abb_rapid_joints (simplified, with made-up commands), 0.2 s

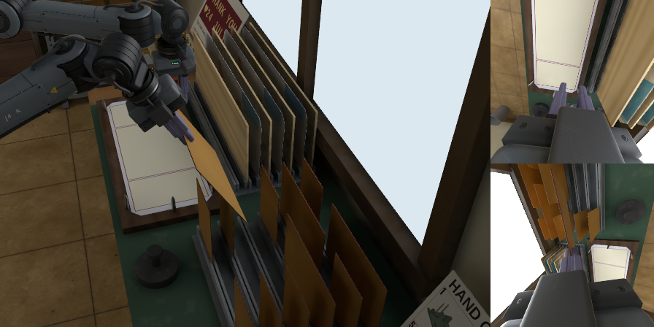R joints -7 3 -21 117 48 -77 61, 456 -187 360, 50 1 -87, -87 -1 -50, 1. L joints 15 -5 -21 75 37 -91 74, 496 123 247, 1 0 -100, 100 1 1, 24. Torso joints 756. Base. Camera 306 -1068 1021, 23 74 -64, 96 -29 0
T_ROB_R: MoveAbsJ [-7.1,3.2,-21.3,117.1,48.2,-76.7,61.0], v10, fine, tool0;
T_ROB_R: g_MoveTo 0.9;
T_ROB_L: MoveAbsJ [14.9,-5.1,-20.5,75.1,37.1,-90.6,74.3], v10, fine, tool0;
T_ROB_L: g_MoveTo 24.0;
Set_torso [756.4];
Set_base [0.0,0.0,0.0];

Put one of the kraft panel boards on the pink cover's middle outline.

T_ROB_R: MoveAbsJ [-7.1,3.3,-21.6,117.1,48.4,-76.6,61.1], v200, fine, tool0;
T_ROB_R: g_MoveTo 0.0;
T_ROB_L: MoveAbsJ [14.8,-5.0,-20.5,75.3,37.1,-90.7,74.2], v200, fine, tool0;
Set_base [-2.8,33.4,0.1];
